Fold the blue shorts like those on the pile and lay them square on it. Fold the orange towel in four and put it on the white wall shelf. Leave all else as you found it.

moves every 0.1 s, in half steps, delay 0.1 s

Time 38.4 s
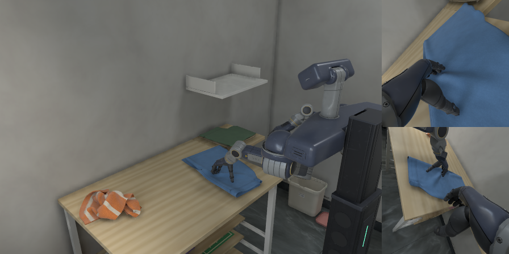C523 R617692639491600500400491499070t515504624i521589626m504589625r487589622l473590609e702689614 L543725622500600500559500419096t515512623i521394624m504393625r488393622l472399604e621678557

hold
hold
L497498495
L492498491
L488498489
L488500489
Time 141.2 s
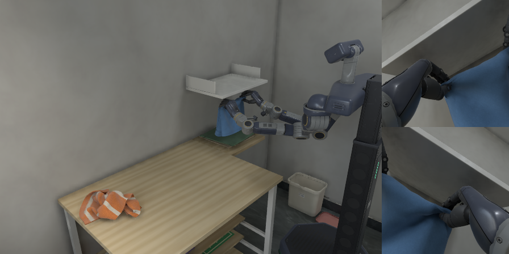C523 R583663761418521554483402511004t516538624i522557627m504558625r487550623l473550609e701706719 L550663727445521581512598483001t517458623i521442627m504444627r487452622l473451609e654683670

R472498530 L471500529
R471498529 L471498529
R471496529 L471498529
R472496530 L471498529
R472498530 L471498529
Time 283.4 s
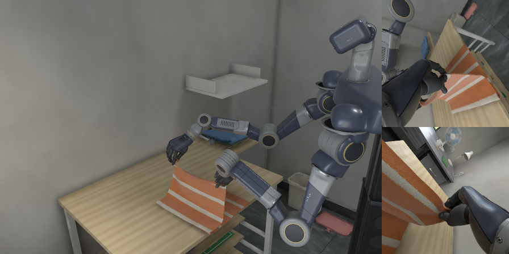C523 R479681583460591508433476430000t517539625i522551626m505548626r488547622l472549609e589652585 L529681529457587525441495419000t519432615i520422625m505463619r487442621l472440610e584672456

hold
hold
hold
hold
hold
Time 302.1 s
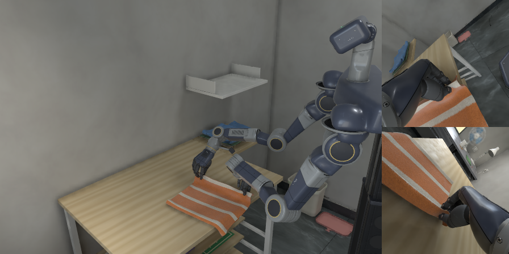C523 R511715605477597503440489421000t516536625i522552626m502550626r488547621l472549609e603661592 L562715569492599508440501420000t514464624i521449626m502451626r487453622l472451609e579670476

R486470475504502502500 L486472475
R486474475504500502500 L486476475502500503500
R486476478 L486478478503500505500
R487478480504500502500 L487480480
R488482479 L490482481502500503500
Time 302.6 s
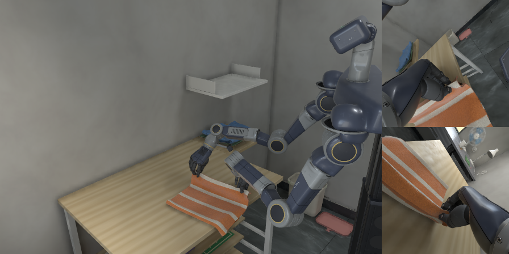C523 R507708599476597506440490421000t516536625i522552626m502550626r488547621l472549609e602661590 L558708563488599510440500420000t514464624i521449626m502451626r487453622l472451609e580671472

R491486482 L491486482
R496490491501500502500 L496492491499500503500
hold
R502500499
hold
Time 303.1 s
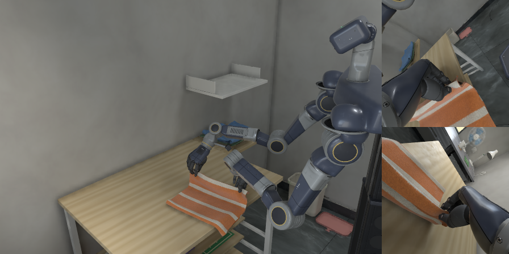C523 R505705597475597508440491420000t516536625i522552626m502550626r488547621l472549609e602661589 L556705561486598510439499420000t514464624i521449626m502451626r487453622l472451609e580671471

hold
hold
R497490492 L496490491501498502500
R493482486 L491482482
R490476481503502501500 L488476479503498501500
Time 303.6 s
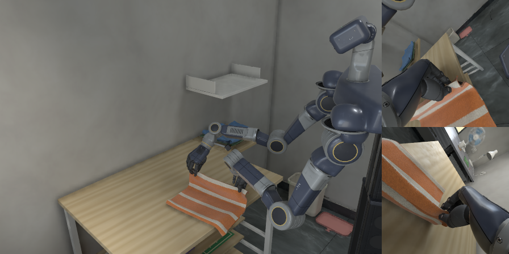C523 R504704595475597507440491420000t516536625i522552626m502550626r488547621l472549609e601661589 L555704559485598510440499420000t514464624i521449626m502451626r487453622l472451609e580671470

R488474479 L487472477
R487470477501502502500 L486470475501500502500
R487468477 L482468473502498503500
R485466477502502503500 L481466472502498503500
R484464475 L481464472
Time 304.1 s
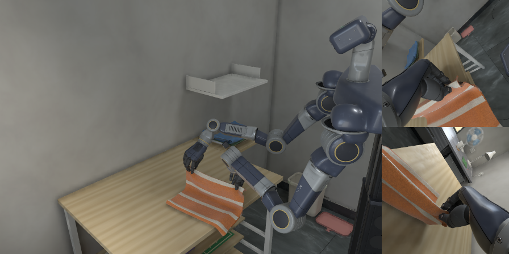C523 R499696590474596510439491421000t516536625i522552626m502550626r488547621l472549609e599660587 L550696553483598512441500419000t514464624i521449626m502451626r487453622l472451609e580671468

R482460473501502502500 L479460471502498503500
R481458474502502503500m504485492 L476460470
R481460474502502503500 L476460470501498504500
R481458474501502502500e481482503 L476458470
R479456475501502502500e478478503 L476456470501500502500
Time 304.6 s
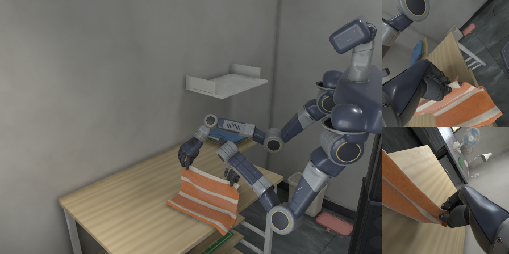C523 R494685583472595511438491422000t516536625i522552626m502550627r488547621l472549609e595657586 L543685545480597513442499418000t514463624i521449626m502451626r487453622l472451609e576669466

R477458477501504502500 L473456470
R478458474 L474458472500504500500
R478456474500504500500 L474460472
R477458477500504500500 L472460473500504500500
R479460478500504500500 L474458474500504500500e466474489
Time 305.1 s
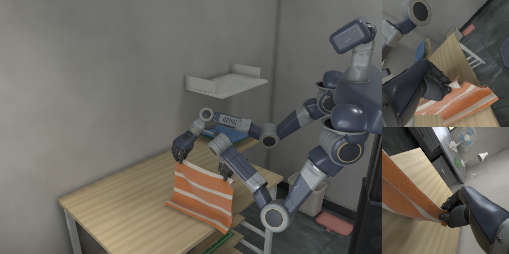C523 R487674576472595513435491424000t516536625i522552626m502550627r488547621l472549609e588650585 L535674537481597514440500420000t514463624i521449626m502451626r487453622l472451609e569665464

R481460482501504502500 L476460475500504500500
R482460483501504502500 L476462475
R483460485 L479462478500502500500
R485462488500504500500 L481464482500504500500
R489464490500504500500 L482468483500504500500e472470490
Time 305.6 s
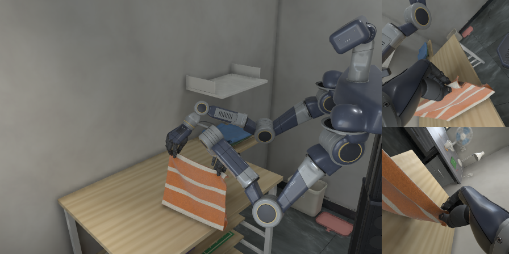C523 R481664572473595514432491427000t516536625i522552626m502550627r488547621l472549609e582643583 L528663531481597515437500422000t515463624i521449626m502451626r487453622l472451609e561658462

R492468496498504501500 L481470486499504503500e470466479
R492470498498506501500 L483472489499504503500e469464478
R493474500500506500500 L488476493500504500500e474466482
R497484499 L493486497e483478489
hold
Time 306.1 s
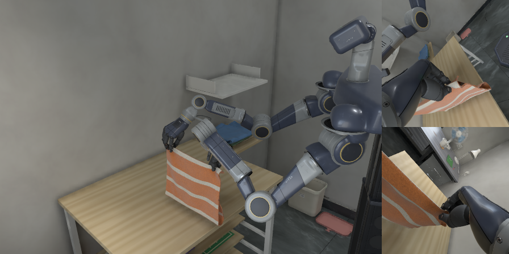C523 R478657571473595515430491430000t515536625i522552626m502550627r488547621l472549609e580638582 L524657529481597516435500424000t515463624i521449626m502451626r487453622l472451609e555650457

hold
hold
hold
hold
R504498502 L504498499
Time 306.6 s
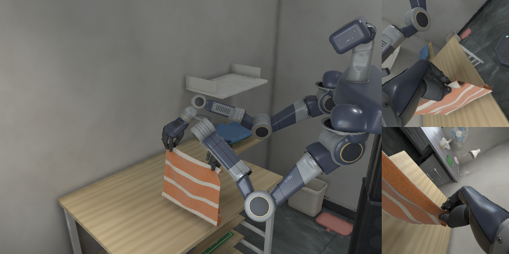C523 R478657571473595515430491430000t515536625i522552626m502550627r488547621l472549609e580638582 L524657529481597516435500424000t515463624i521449626m502451626r487453622l472451609e555650457

hold
R504500502
hold
hold
hold
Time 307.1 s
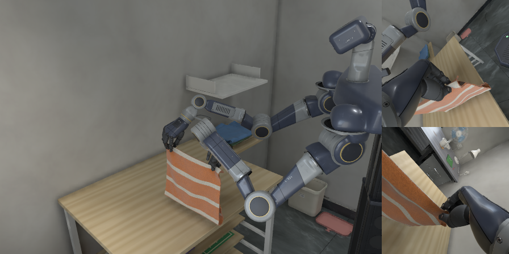C523 R478657572473595515430491430000t515536625i522552626m502550627r488547621l472549609e580638583 L524657529481597516435500424000t515463624i521449626m502451626r487453622l472451609e555650457

hold
hold
hold
hold
hold
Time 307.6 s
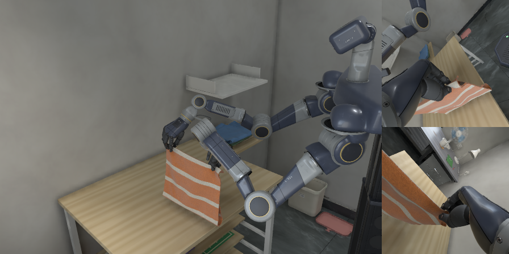C523 R478657572473595515430491430000t515536625i522552626m502550627r488547621l472549609e580638583 L524657529481597516435500424000t515463624i521449626m502451626r487453622l472451609e555650457

hold
hold
hold
hold
hold
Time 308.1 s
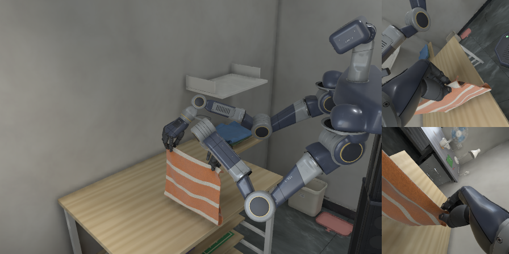C523 R478657572473595515430491430000t515536625i522552626m502550627r488547621l472549609e580638583 L524657529481597516435500424000t515463624i521449626m502451626r487453622l472451609e555650457

hold
hold
hold
hold
R511506505499500503500 L511508505498500501500
R517516511498500504500 L518518510497500502500
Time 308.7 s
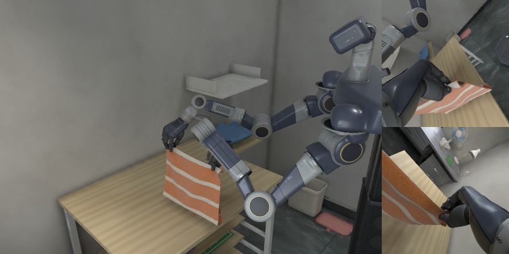C523 R478658572473595515430491430000t515536625i522552626m502550627r488547621l472549609e581640583 L524657529481597516435500424000t515463624i521449626m502451626r487453622l472451609e555651457

R520524513497500502500 L523524513498500504500
R523526513495500503500 L522526515496500505500
R525528517496500505500 L523528516496500505500
R525530520496500505500 L525530520495500503500
R524530522496500505500 L527530523495500503500
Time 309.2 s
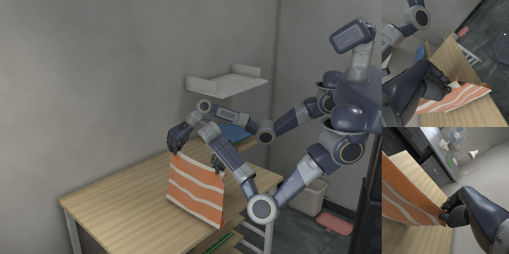C523 R484665576470595511430486430000t515536625i522552626m502550627r488547621l472549609e587649585 L529665533478597512435495424000t515463624i521449626m502451626r487453622l472451609e559655459

R525532524496500505500 L528532525494500506500
R529534526496500505500 L528534525494500506500
R530536528495500503500 L530534528494500506500
R531536530495500503500 L531536530494500506500
R531536530494500506500 L531538530494500506500
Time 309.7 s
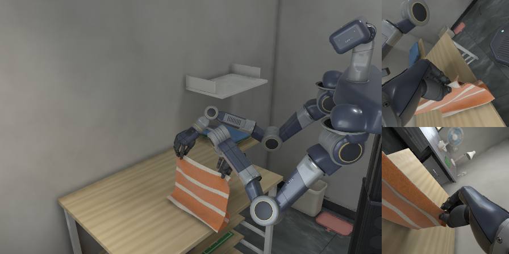C523 R491674583466594507431480431000t515536625i522552626m502551627r488547621l472549609e596658586 L536674540474596507435487425000t515463624i521449626m502451626r487453622l472451609e562659462

R533538531494500506500 L534538530494500506500
R534538530496500505500 L534538530494500506500
R535540532494500506500 L534538530493500504500
R534540530493500504500 L534540530492500505500
R533542531492500503500 L533542531492500505500
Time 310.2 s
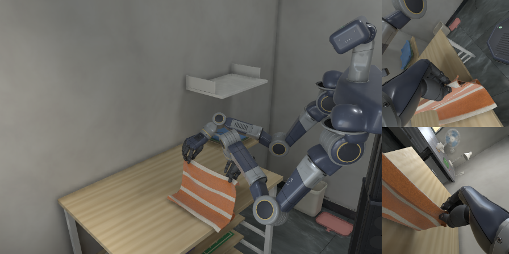C523 R499685591460592502432472432000t515537625i522553626m502551627r488547621l472549609e606665586 L545685548469595501436480426000t515463624i521449626m502451626r487453622l472451609e566662467

R533542531491498504500 L533542531491498504500
R533542531492498505500 L533542531489498502500
R533542531492498505500 L533542531491498501500
R531542530491498504500 L531542530491498501500
R531542530492500503500 L531542530491498504500
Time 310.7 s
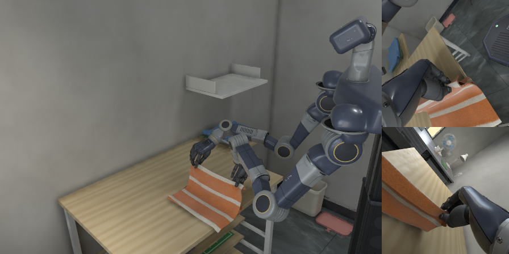C523 R508697600457590494434464434000t515537625i522553626m502551627r488547621l472549609e612669587 L553697557467594491437471428000t515463624i521449626m502451626r487453622l472451609e567663474

R530540531492500503500 L530540528491498504500
R528540527491498504500 L530540528491498501500e498490533
R528538527491498504500 L528538527491498501500
R526538526493500504500 L526538526492498503500
R525536524495500503500 L525538524492498503500
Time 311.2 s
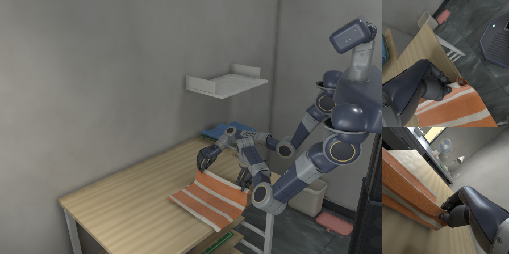C523 R515708608454587486436456437000t515537625i522553626m502551627r488547621l472549609e614669589 L560709565465592482439463430000t515463624i521449626m502451626r487453622l472451609e567661483

R526534521495498503500 L524536522491498501500
R523532521493498504500 L521532522491498501500
R523532521493500504500 L522530519492498503500
R519528518495500503500 L521528517494498502500
R518526517497500502500 L517528515494498502500
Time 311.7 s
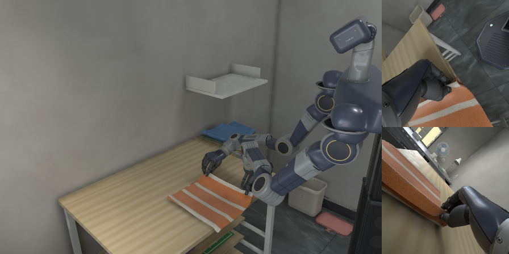C523 R521718614450585480439450439000t515537625i522553626m502551627r488547621l472549609e614667593 L566718571464589473441456432000t515463624i521449626m502451626r487453622l472451609e570659493

R516522513498500504500 L514524515496498501500
R515520512497500502500 L515520512496500501500
R511510505 L511512505
hold
L501498497
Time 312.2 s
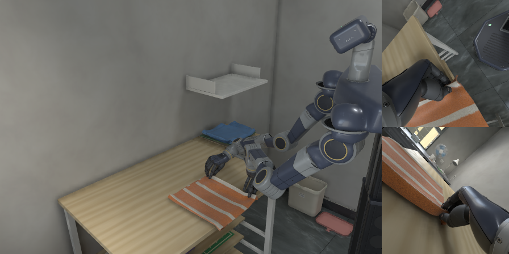C523 R524723617449583478440447440000t515538625i522553626m502551627r488547621l472549609e613665597 L569724574464588469442453434000t515463624i521449626m502451626r487453622l472451609e572658498

hold
R501498497
hold
L501498497
R501498497501500502500 L499498496
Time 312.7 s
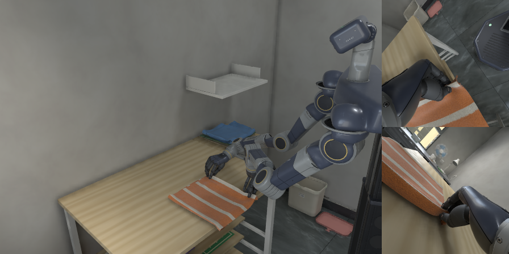C523 R524723617449583478440447440000t515538625i522553626m502551627r488547621l472549609e613665597 L569724574464588469442453434000t515463624i521449626m502451626r487453622l472451609e571658498

hold
hold
hold
R502498499497500502500t505537480i497478489m503488493r500502501l499502500 L501500497497500502500t505462480i497522489m503510494r500498500l500498501
R501498497494500506500t502518492i498493496m502501497r499509501l498508501 L499500498493500504500t503481492i499503498m502499498r500492500l499491502
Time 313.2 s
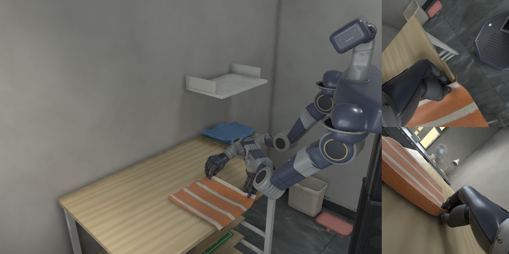C523 R524723617448582478440446441000t515538625i522553626m502551627r488548622l472549609e612664597 L569724574463588469442452434000t515463624i521449626m502451625r487453622l472451609e571657499

R502500499494500506500t500494499i499512500m502516499r499519501l498520501 L500498500493500507500t501504499i500488500m501485500r499482501l499484501
R502500499496500505500t500484500i500517499m501517499r500522500l500520500 L500498500493500507500t500513500i499482499m502478502r499480500l500483500
R503498501496500505500t500480500i500518498m502515498 L500498500493500507500t500517501i499483499m502482500r501486500
R504498499494500506500t500485501i500512499m501511500r501509499l501508499 L501498502492500505500t500513501r501492499l501493499
R504498499494500506500t500495500i500504500m501505500l501505500 L503498501492500505500t500504500i500497500m501498499l501495499
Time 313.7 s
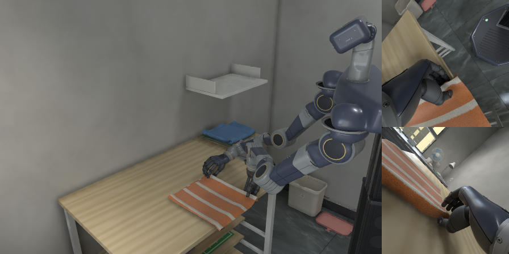C523 R524723617443578473444440444035t515522624i521573625m504570625r487571622l471571609e610661601 L568723574458583462445444438032t515476624i521430625m504429626r487432622l472432610e572655504

R506498501495500503500i500499501l501503500 L504500502493500507500m500501500
R507498500497500502500t500499501i500498500 L502500503493500507500
R506496498498500504500 L504498502492500505500l500499500
R505496497 L505498504492502505500
R506496498498500501500 L507500507493502507500
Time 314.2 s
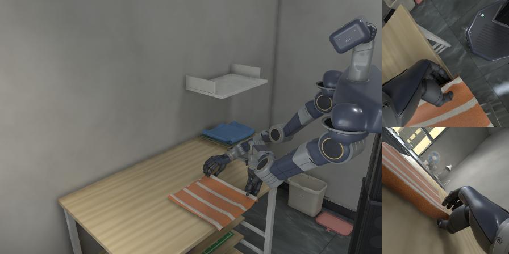C523 R524723618441575471446436446034t515523624i521572625m504572625r488573621l472574609e609658605 L569723576454577456448436443031t515476624i521430625m504430626r487430621l472429609e575652510

R509496499 L507502507
R511496502t500497500 L507500507
R512498504 L507500507499500498500
R512496507 L509500506
R513496508 L509500506
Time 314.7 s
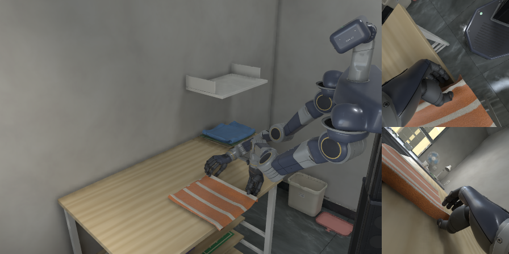C523 R527723620441575471446436446035t515522624i521572625m504572625r488573621l472574609e610657606 L571724578452575454449434445030t515476624i521430625m504432625r487430621l472428609e578649515

R513496506 L507500507m499498500
R508496502 L505498504
Lm499497500
hold
Lm500497500
Lm500498501
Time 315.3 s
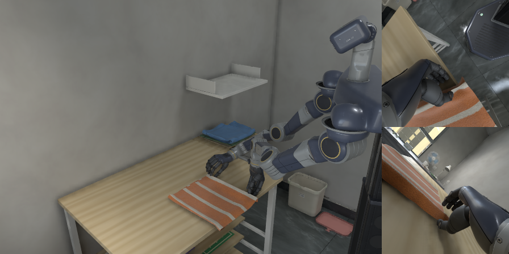C523 R528723621441575471446436446036t515521624i521572625m504572625r488573621l472574609e610657607 L572723579452575454449434445031t515476624i521430625m504431625r487430621l472428609e579649516

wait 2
R501496494 Lm501498501
hold
R501498494
Rt501500500
Rt501500501
R501494497502500499500 L502496496502500499500
R501484497505500497500 L501488497506500494500
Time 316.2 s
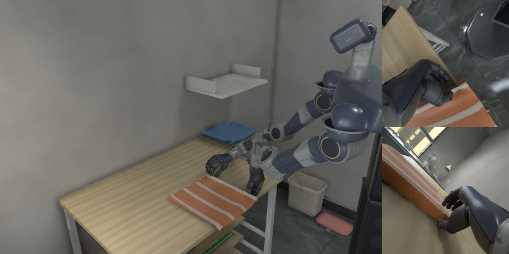C523 R528723621441575471445436446036t515521625i521572625m504572625r488573621l472574609e610658606 L572723579453576455449435444031t515476624i521430625m504430626r487430621l472428609e578649516

R501476497510498493500 L499478496509502492500
R502470496512498492500t500501499 L499474496511502491500m500501499
R501468497513500491500 L499472496512500490500
R501470497514500488500 L498472497514500488500
R501474497514498488500t499500500 L498476497516500487500
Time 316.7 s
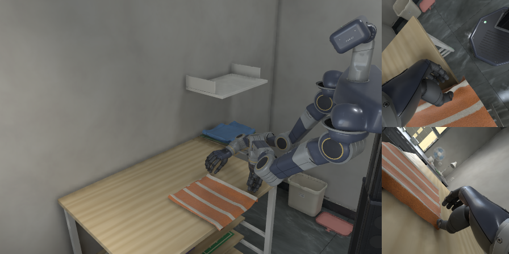C523 R528716622448583479441448439035t516522624i521572625m504572625r488573621l472574609e616666597 L571717579460584464443446438031t515476624i521430625m505430625r487430621l472428609e573652508

R499480496517498489500 L498480497516500487500
R496488493518498488500 L495484496517500486500
R491494489517500486500 L493492493516500485500e486514464
R485496484516500485500 L488498486518500483500e486514461
R477496477516500485500 L482500480518500483500e492518455
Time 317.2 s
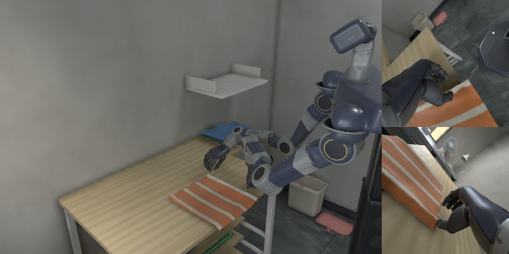C523 R526714620460591492436466431035t515522624i521572625m504572625r488573621l472574609e616668594 L570714579472594478436465431031t515476624i521430625m505430625r487430621l472428609e569656498

R471496471518500483500 L474500474518500483500e496522454
R471500467518500483500 L469500470518500483500
R471500467517500486500 L467500469518500483500
R472500468517500486500 L466502467516500485500
R474500472516500485500 L467502469516500485500
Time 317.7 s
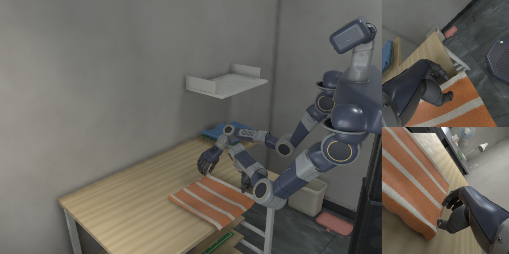C523 R518715613474596508433488427035t515522624i521572625m504572625r488573621l472574609e612667591 L562715572488599494433487427031t515476624i521430625m505430625r487430621l472428609e569662485

R477502477516500485500 L472502473516500485500
R481510479516500487500 L475508476515500486500
R485518481516500487500 L480516480515500486500
R487526484514500488500 L483524482513500487500
R488530486512500490500 L486534485512500490500
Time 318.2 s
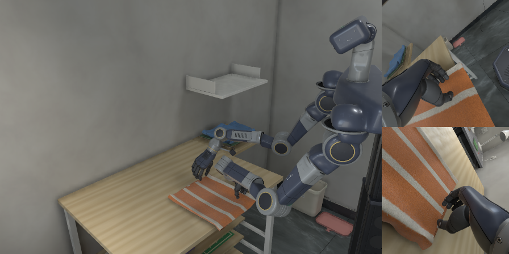C523 R513719608487597522432507427035t515522624i521572625m504572625r488573621l472574609e606664591 L556719567501600509432507427031t515476624i521430625m505430625r487430621l472428609e571665479

R491530489511500491500 L487538487511500491500
R492526491511500491500 L490536488511500491500
R492518491507500493500 L491524489508500495500
R492508488503500498500 L490510488503500498500r500503500l500502500
R491502487 L490508485t500497500i500503500m500501500r500505500l500505500
